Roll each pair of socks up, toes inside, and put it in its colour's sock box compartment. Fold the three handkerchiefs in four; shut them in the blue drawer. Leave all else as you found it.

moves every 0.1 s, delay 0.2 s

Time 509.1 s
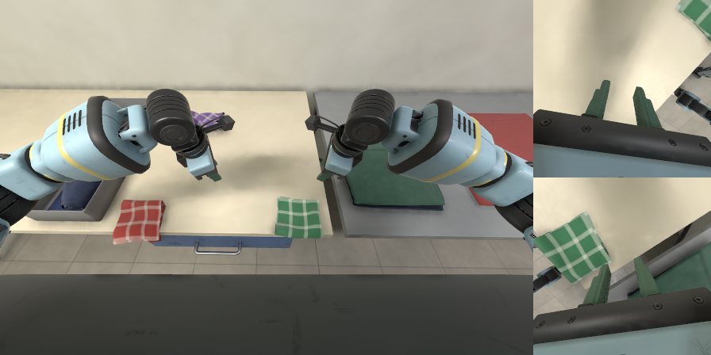C554 R539605330490597522535482592036e609567283 L466606329511597522532518407036e388565288 E500554

B524539500
B524539501
B524539501
B524539500
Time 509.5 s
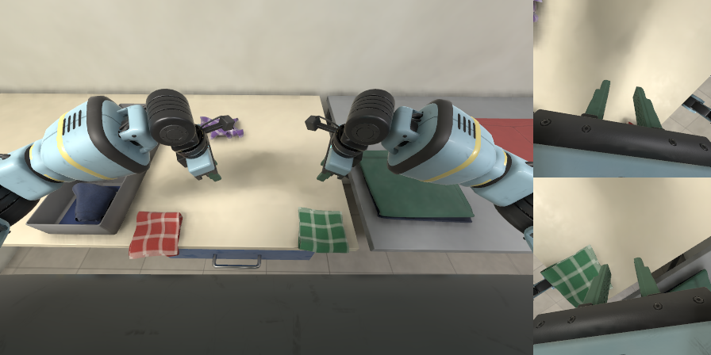C554 R539605330490597522535482592036e611567282 L466606329511597522532518407036e390565287 E500554

B524539500
B524538500
B523537500
B521535500
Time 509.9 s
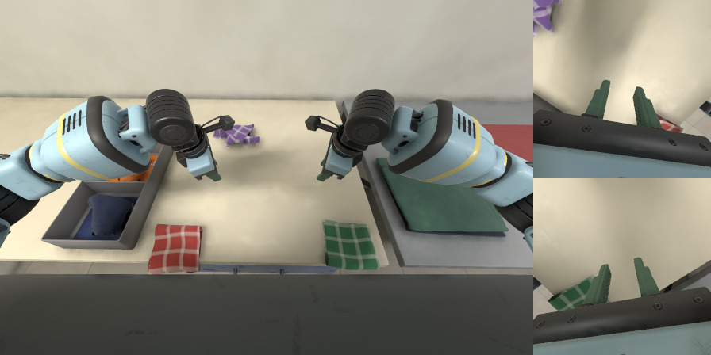C554 R539605330490597522535482592036e609567283 L466606329511597522532518407036e388565288 E500554

B520533500
B519531501
B518530501
B517527500
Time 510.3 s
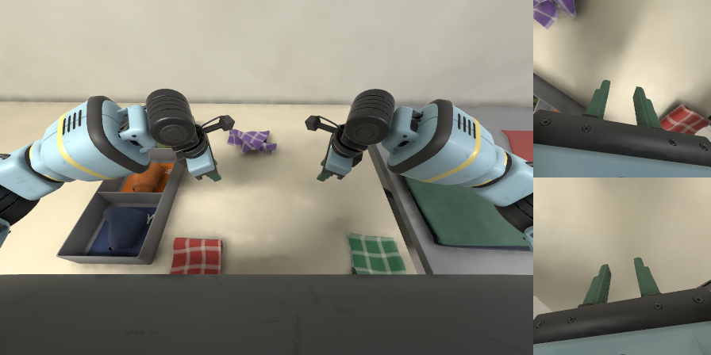C554 R539605330490597522535482592036e609567283 L466606329511597522532518407036e388565288 E500554

B515524500
B513521500
B511518500
B509515500
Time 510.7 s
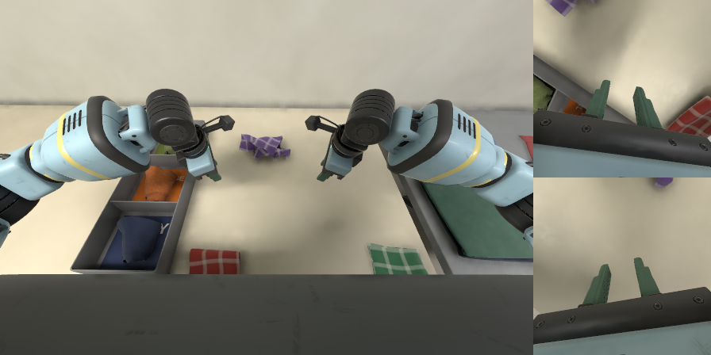C554 R539606330490597522535483592036e610567282 L466606329511597522532518407036e389565288 E500554

B507512500
B505508500
B503505500
hold
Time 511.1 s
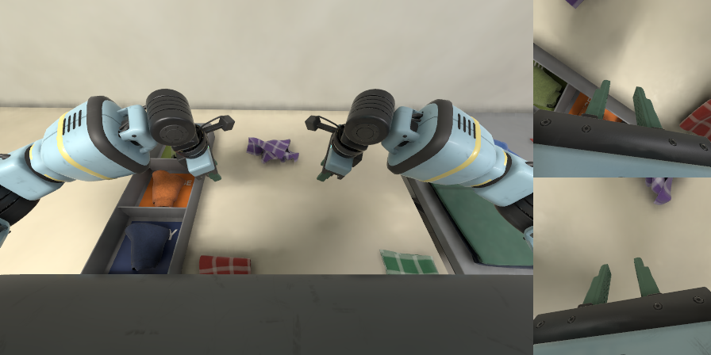C554 R539605330490597522535482592036e611567281 L466606329511597522532518407036e390565287 E500554

hold
hold
R499502501502498500500 L502502506500498499500
R497505502504495500500 L504504514499495499500
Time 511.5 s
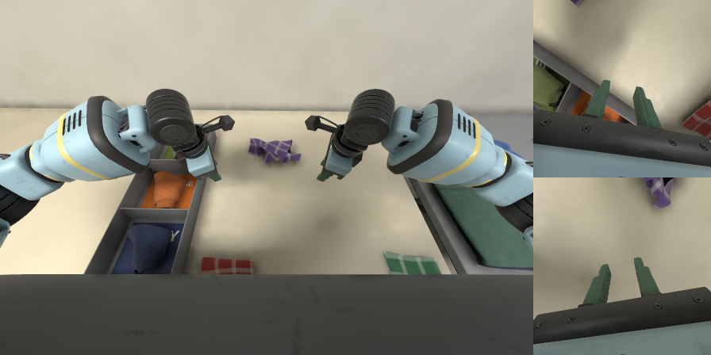C554 R539605330490597522535482592036e611567281 L466606329511597522532518407036e390565287 E500554

R496508504507492499500 L507507521499492498500
R495509506509490499500 L510508527499489497500
R494511507509490500500 L511510529499488497500
R493511507509490500497 L511510529498489497500
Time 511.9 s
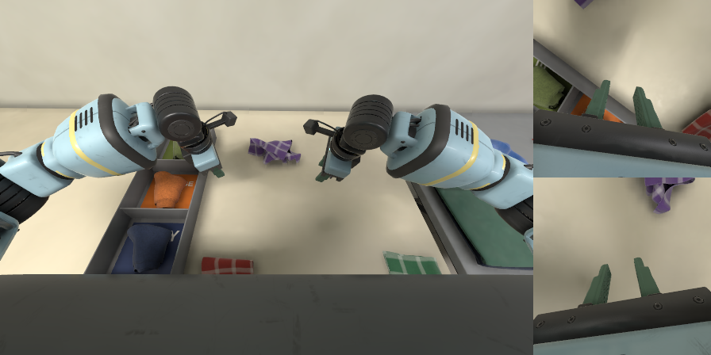C554 R538607331489596527529477593036e611568281 L468607334511597522538516409036e393566289 E500554

R492510508510489499500 L511511529498489497500
R491510508510489499500 L510511529499488497500
R491511509510490500500 L510511528499488498500
R491511509510490500500 L511511528499489498500
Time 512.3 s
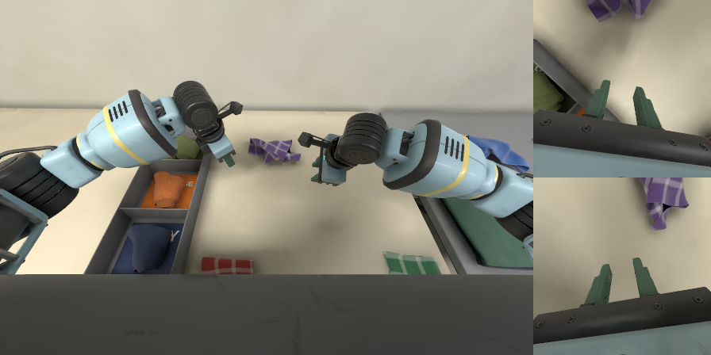C554 R534612335484590540512462592033e612572279 L474612348512597521556511418036e405568294 E500554

R491511511510492500500 L512511528500489497500
R490511512511493500500 L512512528500488496500
R489511513511494500500 L512512528500488496500
R489511514511495500500 L512512527500489496500
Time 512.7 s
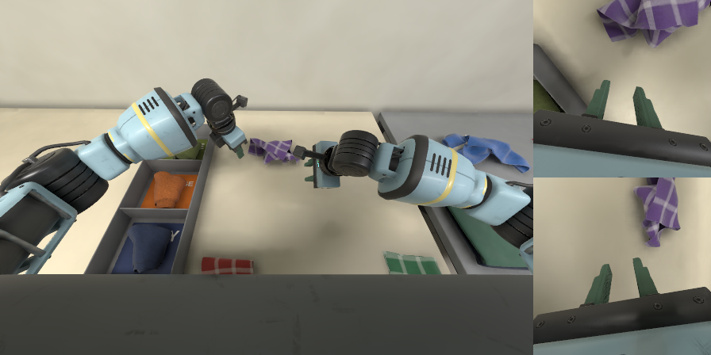C554 R531616339479585549500450587033e611574278 L478617359511597521568508427036e413569297 E500554

R489511515511495500500 L512512527500489496500
R489512514511494500500 L511513526500489496500
R490509513509495500500 L510510522501491497500
R493506509507497500500 L507507516501493498500
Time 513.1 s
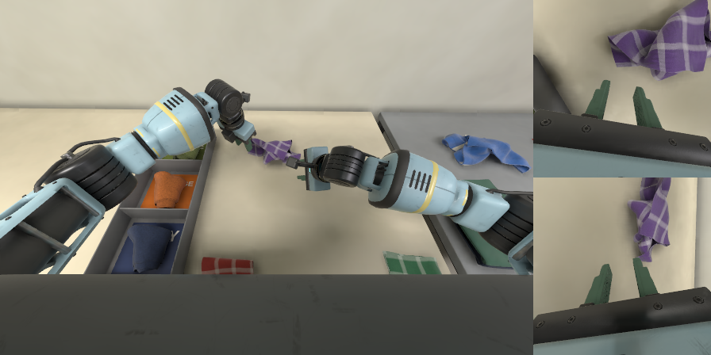C554 R526622346475575561492435576033e608580277 L484623372514597522581502441036e430569300 E500554

R496503505 L504503508
hold
hold
hold
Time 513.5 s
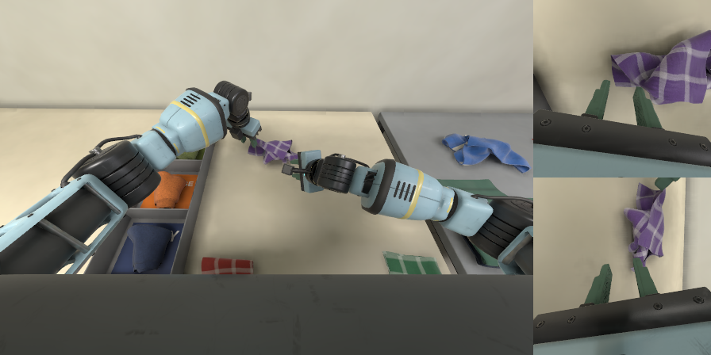C554 R523624349472570566489429570033e607582277 L487626377514596523586500448036e436569300 E500554

R499500501501500500500 L499501501500496500500
R497501503503501499500 L499501502500493500497
R495502505504501498500 L499500502500489500500
R494502506505501498497 L498500502500485500500
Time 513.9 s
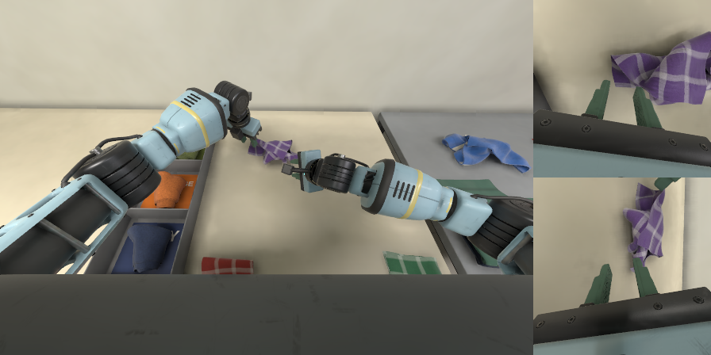C554 R523624350472569567489429569033e606582277 L487626378513596524587500451036e437569300 E500554

R494501506506502498500 L498501502500484500500e503496501
R495501506506502498500 L498502502500484500500
R495501507506502498500 L498501502500484500500
R496501508506502497500 L498503501500484500497
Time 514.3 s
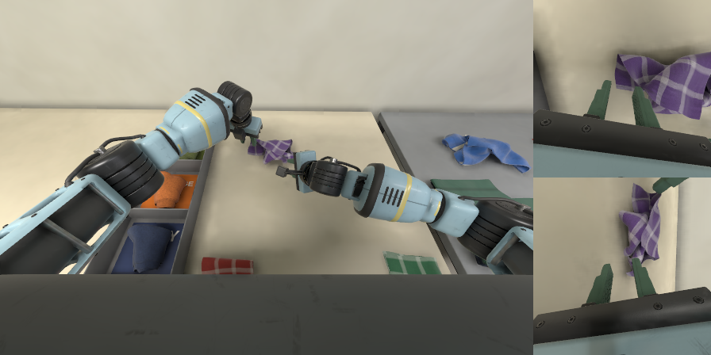C554 R520625352476564573488424564030e602585278 L486626378508596526596500471033e438568300 E500554

R496502509505501498500 L499503501500484500500
R496502509505499499500 L499504501500484500500
R496502509504498500500 L500505501500484500500
R496502509504497500500 L501507501500485500500
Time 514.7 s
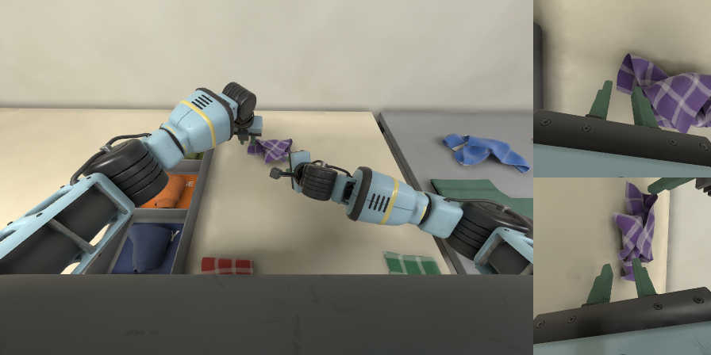C554 R519625355479560577487420558030e599587279 L485627379502596527600500492030e441568300 E500554

R496502509503497501500 L502509501500485500500
R496502508503497501500e498498503 L503510502500485500500
R497501508503498501500 L504509502500487500500
R497501506502498501500 L503507501500491500500
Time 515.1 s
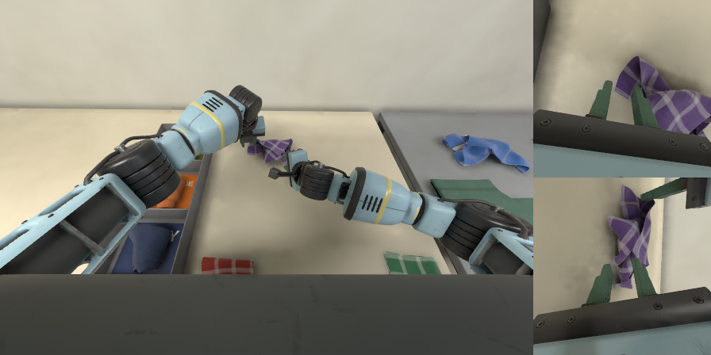C554 R517626360476555580485416553030e598587279 L486630380495596527598500518030e450567299 E500554

L501503500500495500500
hold
R500500500
hold
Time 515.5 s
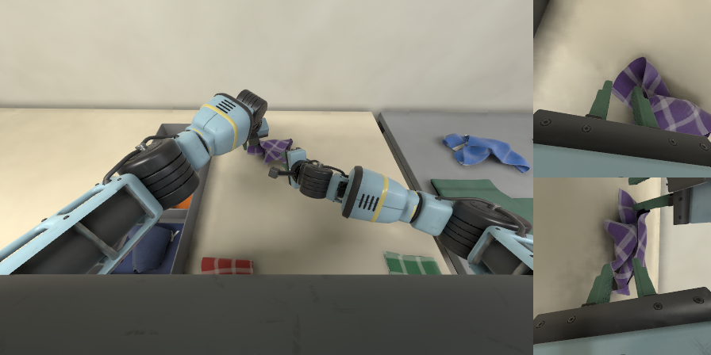C554 R516627362473553581484415550030e597587280 L487633380492596526596500530030e456566298 E500554

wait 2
R501499497
R501499494501500500500
R501498492502500500500
R501498491502500501506
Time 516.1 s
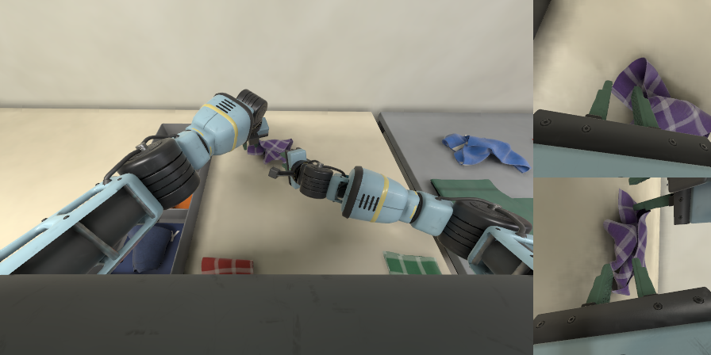C554 R516626361474553581484415550030e598587279 L487633380492596526596500529030e456566298 E500554

R500496494
R500496497501500500508
R499496499
R499498500
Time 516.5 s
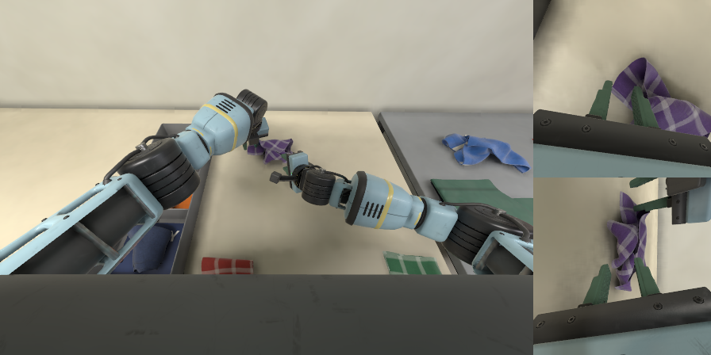C554 R516626358473551582485414548036e599588277 L487633380492596526596500529030e456566298 E500554

hold
R500499500
hold
hold
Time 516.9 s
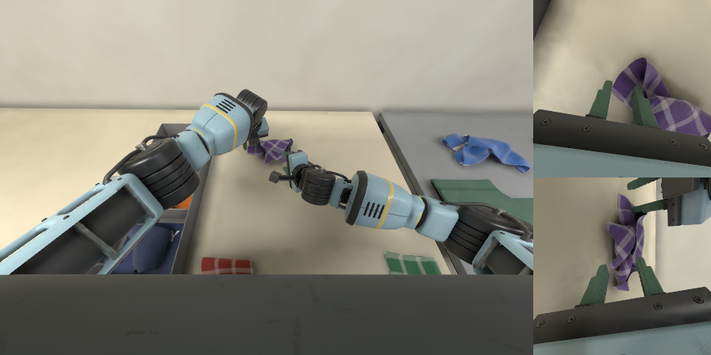C554 R516624358473550582485413548042e599588278 L487633380492596526596500529030e456566298 E500554

R498498502500502500500
R496496504501504500497
R494493507502505501500
R493493508502507501500
R494495510502506500500
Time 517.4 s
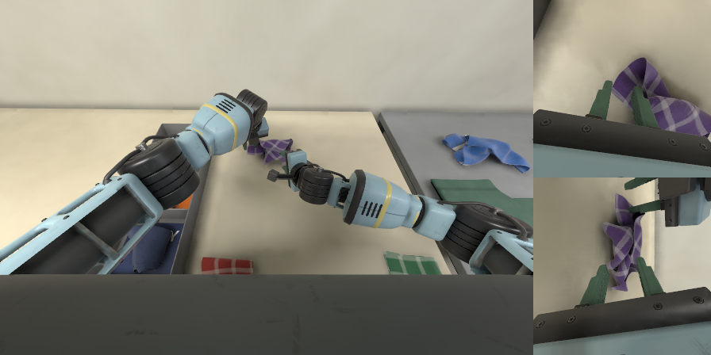C554 R515623358476550583486413548040e598589278 L487633380492596526596500529030e456566298 E500554

R496498511501504500500
R497499512501503500500
R497500513
R496500514500502500497
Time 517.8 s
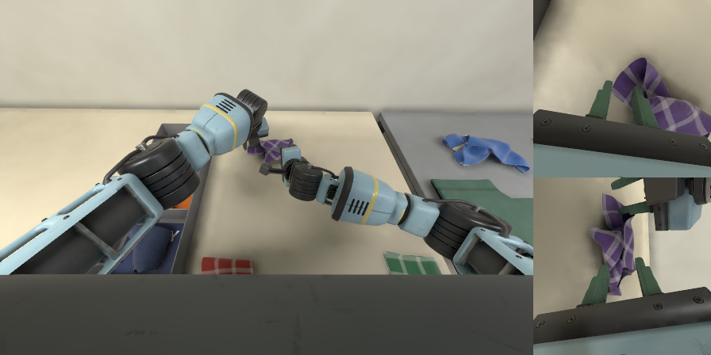C554 R513621363482547586491412546039e591590281 L487633380492596526596500529030e456566298 E500554

R497500514
R498501512500501500500
R500501509
hold
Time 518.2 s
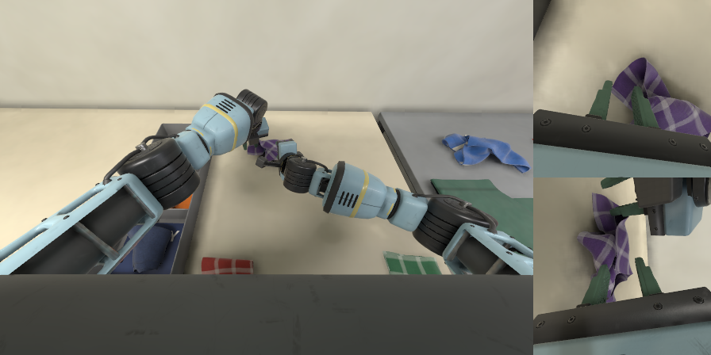C554 R512621369484547587492412546039e587590283 L487633380492596526596500529030e456566298 E500554

hold
R500500500
hold
hold
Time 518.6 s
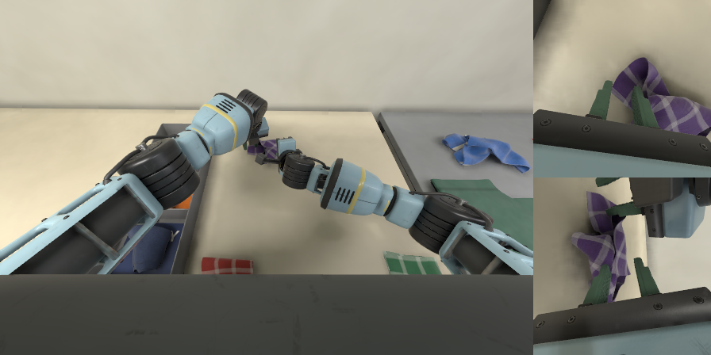C554 R512621371485547587492412546036e586589283 L487633380492596526596500529030e456566298 E500554

hold
R500501501
R500502502500500500495
R499502504
R499503505500500500497
R500503505
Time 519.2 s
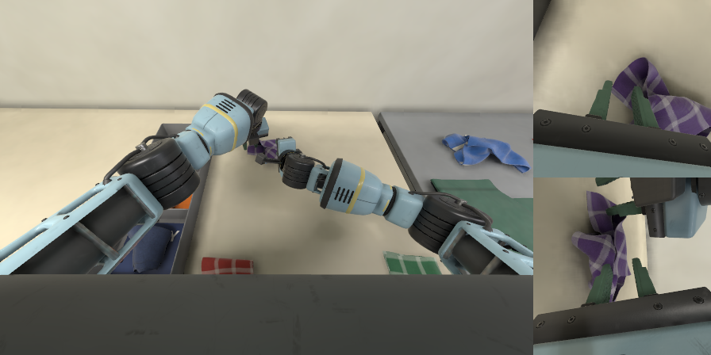C554 R511622372485547587492412546031e585589284 L487633380492596526596500529030e456566298 E500554

R500503505
R500502504
R499502503
hold
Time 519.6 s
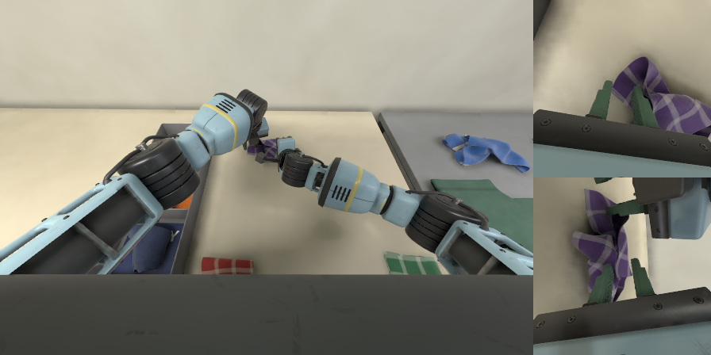C554 R511623374485547587492412546028e584589284 L487633380492596526596500529030e456566298 E500554

R500500500500500501497
hold
hold
hold
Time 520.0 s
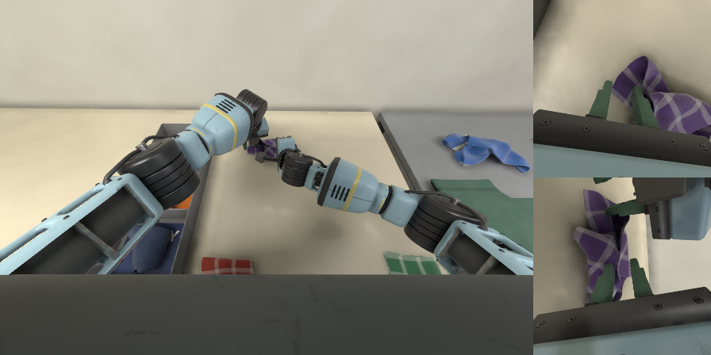C554 R511623374485547587492412546025e584590284 L487633380492596526596500529030e456566298 E500554

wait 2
R500501501500501500497
R500502502500501499489
R499502502
R499502501500500500486
R500502500
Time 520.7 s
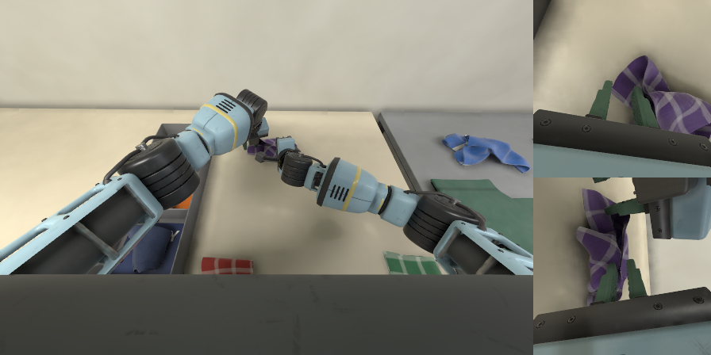C554 R511624375486547587492412546014e583590284 L487633380492596526596500529030e456566298 E500554

R501502500
hold
hold
hold
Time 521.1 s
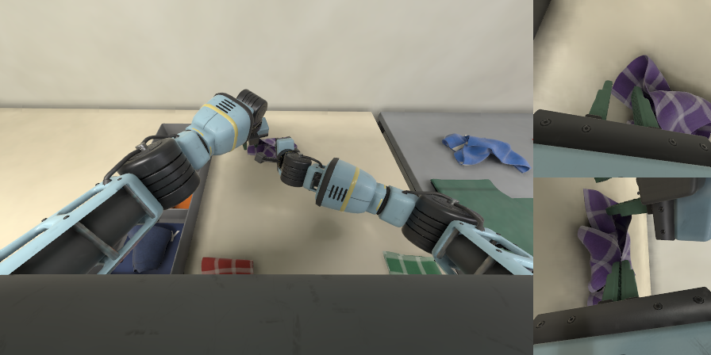C554 R511625375485547587492412546002e583590284 L487633380492596526596500529030e456566298 E500554

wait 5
L503504498
L505507496
L504509496
L502509499
hold
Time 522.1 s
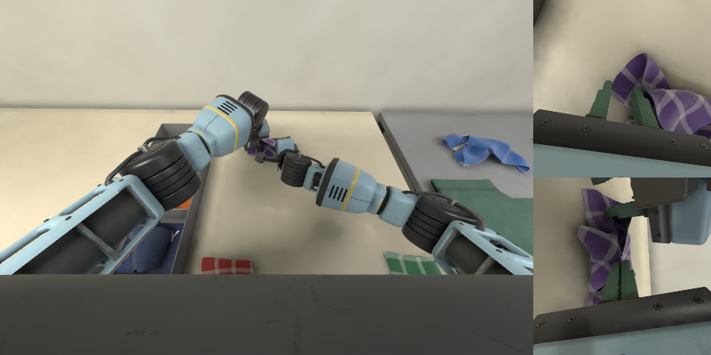C554 R511625375485547587492412546002e583590284 L488634379492596526596500529030e456566298 E500554

L501502500
hold
hold
hold
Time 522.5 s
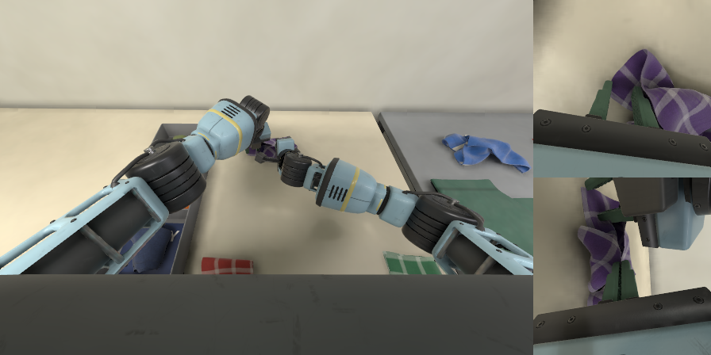C554 R511625375485547587492412546002e583590284 L488636379492596526596500529030e459567297 E500554

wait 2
L500501500
L500502500
L500502500
hold
L500501501
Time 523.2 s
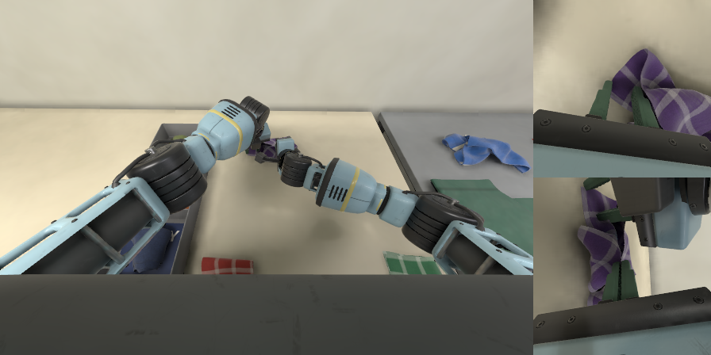C554 R511625375485547587492412546002e583590284 L488637379492596526596500529030e459567297 E500554

L500502501500501500494
hold
L499502500500500500497
hold
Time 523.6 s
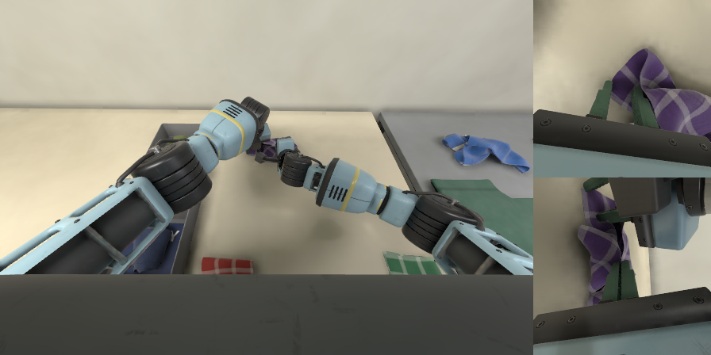C554 R511625375485547587492412546002e583590284 L488637379492596526596500529024e461566297 E500554

L499503500500500500497
hold
L499503500500500500494
hold
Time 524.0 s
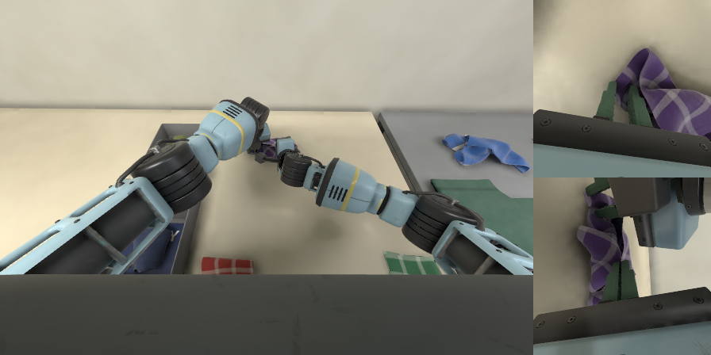C554 R511625375485547587492412546002e583590284 L488637379492596526596500529019e461566297 E500554

L499503500500500500493
L499503500500500500494
L499503499
hold
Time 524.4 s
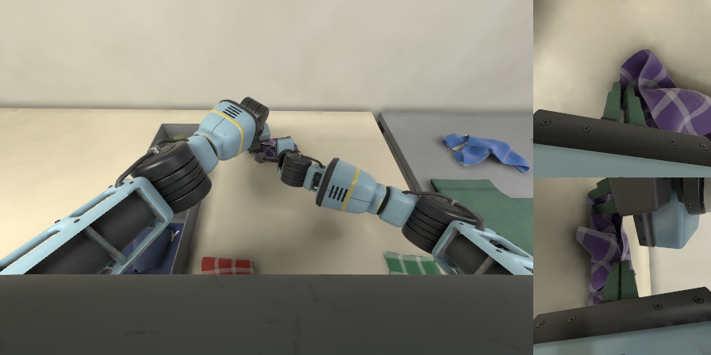C554 R511625375485547587492412546002e583590284 L488637380492596527596500529006e461566297 E500554

hold
R500500500
hold
hold
L499504500
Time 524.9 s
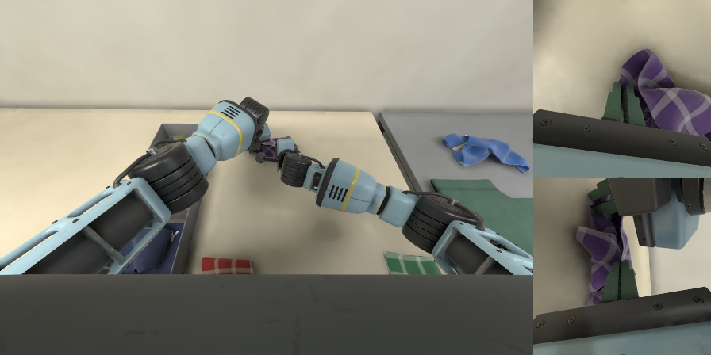C554 R511625375485547587492412546002e583590284 L488637379492596527596500528006e459567297 E500554

hold
L499503499
hold
hold
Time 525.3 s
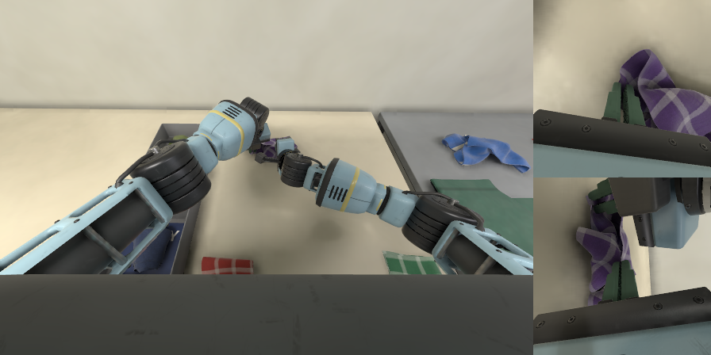C554 R511625375485547587492412546002e583590284 L488637380492596527596500528006e461566297 E500554

hold
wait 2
L499504500
hold
hold
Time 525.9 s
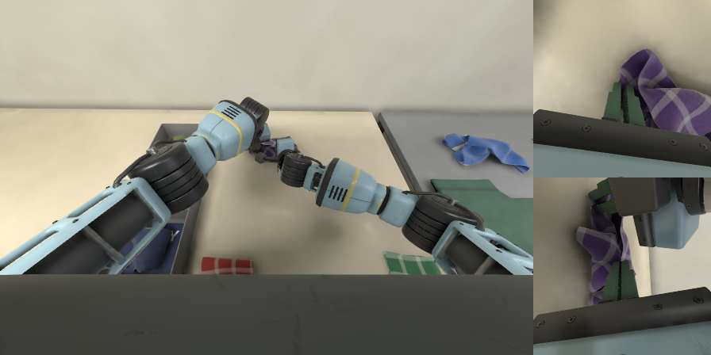C554 R511625375485547587492412546002e583590284 L488637379492596527596500528006e460566297 E500554

L499503499
hold
hold
hold
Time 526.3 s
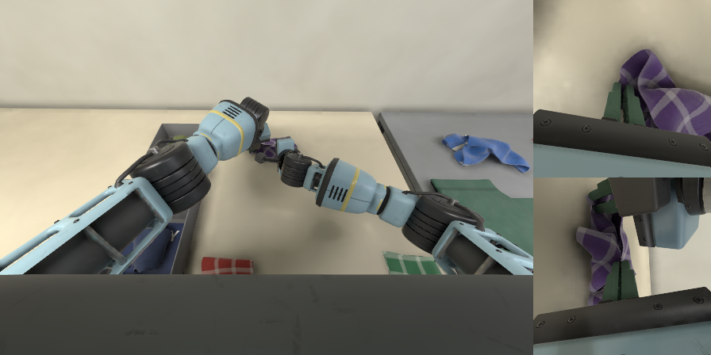C554 R511625375485547587492412546002e583590284 L488637379492596527596500528006e460567297 E500554

L499503500
hold
hold
hold
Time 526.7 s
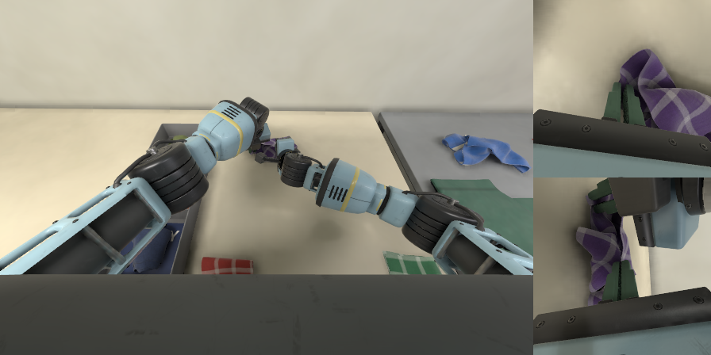C554 R511625375485547587492412546002e583590284 L488637379492596527596500528006e460566297 E500554

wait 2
L499504500
hold
L499503499
hold
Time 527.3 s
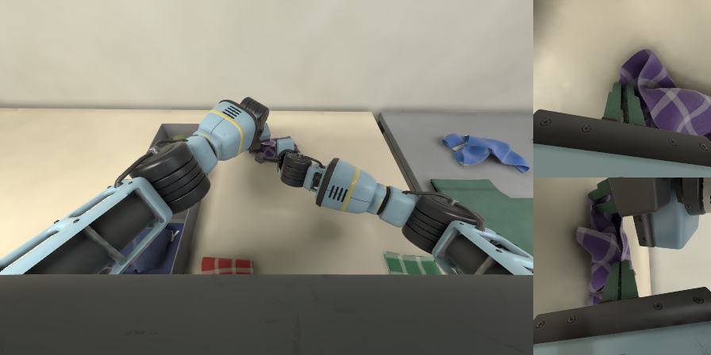C554 R511625375485547587492412546002e583590284 L488637380492596527596500528006e461566297 E500554

hold
hold
hold
L499504500
hold
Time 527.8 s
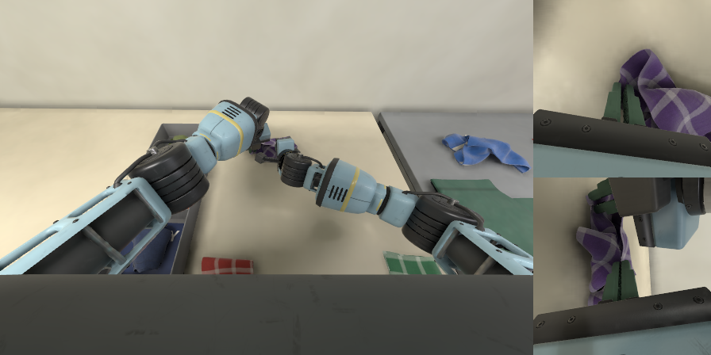C554 R511625375485547587492412546002e583590284 L488637379492596527596500528006e460566297 E500554

L499503499
hold
hold
hold
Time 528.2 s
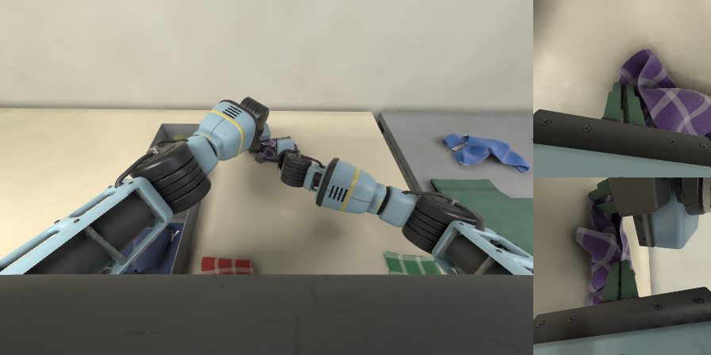C554 R511625375485547587492412546002e583590284 L488637379492596527596500528006e460567297 E500554

hold
L499504500
hold
L499503499
hold
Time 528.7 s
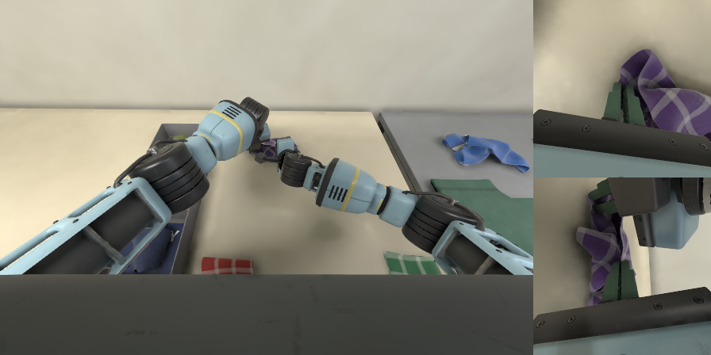C554 R511625375485547587492412546002e583590284 L488637380492596527596500528006e461566297 E500554

hold
hold
hold
L499503500500499500490
hold
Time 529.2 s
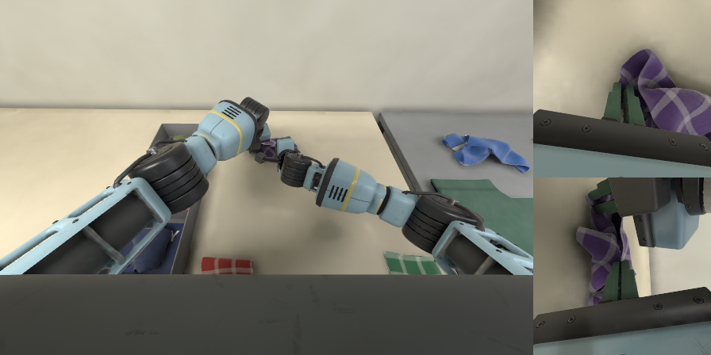C554 R511625375485547587492412546002e583590284 L488637379492596527596500528006e460567297 E500554

hold
L499504500499500500500
hold
hold
